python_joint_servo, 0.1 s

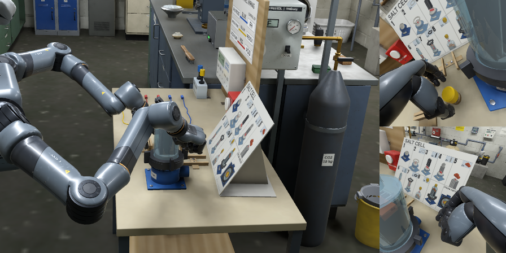R joints 37 58 -30 118 53 -67 69, 617 -147 1018, 5 46 -89, 99 -10 0, 0, tips 24 44 81, 24 47 124, 6 44 75, -13 40 66. L joints 71 62 -82 116 44 -65 82, 601 107 919, -1 0 -100, -100 1 1, 57, tips 17 -10 124, 27 -83 125, 6 -83 124, -13 -40 67. Torso joints 628. Camera 24 -1535 1744, 36 84 -39, 93 -37 6
right.servo_j([0.640, 1.020, -0.516, 2.057, 0.923, -1.174, 1.202])
right.gripper.move(0.000)
right.move_thumb(0.024, 0.044, 0.081)
right.move_index(0.024, 0.047, 0.124)
right.move_middle(0.006, 0.044, 0.075)
right.move_ring(-0.013, 0.040, 0.066)
left.servo_j([1.246, 1.077, -1.437, 2.016, 0.766, -1.135, 1.437])
left.gripper.move(0.057)
left.move_thumb(0.017, -0.010, 0.124)
left.move_index(0.027, -0.083, 0.125)
left.move_middle(0.006, -0.083, 0.124)
left.move_ring(-0.013, -0.040, 0.067)
torso.move(0.628)

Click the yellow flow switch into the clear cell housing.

right.servo_j([0.636, 1.019, -0.517, 2.057, 0.919, -1.171, 1.202])
right.move_index(0.023, 0.046, 0.124)
right.move_middle(0.006, 0.044, 0.076)
left.servo_j([1.213, 1.056, -1.459, 1.993, 0.712, -1.110, 1.458])
left.gripper.move(0.049)
left.move_thumb(0.017, -0.014, 0.124)
left.move_index(0.027, -0.078, 0.125)
left.move_middle(0.006, -0.079, 0.124)
torso.move(0.630)
